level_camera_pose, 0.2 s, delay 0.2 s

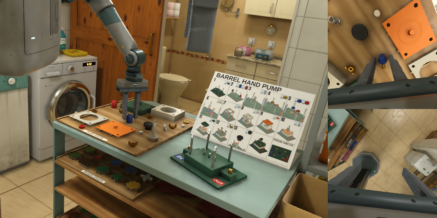R 44 33 397, 0 100 0, -5 0 -100, 128. L -94 492 1297, 0 100 0, -87 0 -50, 41. Camera 530, 4 32 95, 99 -11 0
R511508349500600500495500400128 L476623574500600500413500450041

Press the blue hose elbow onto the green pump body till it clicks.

L476624574500600500413500450000
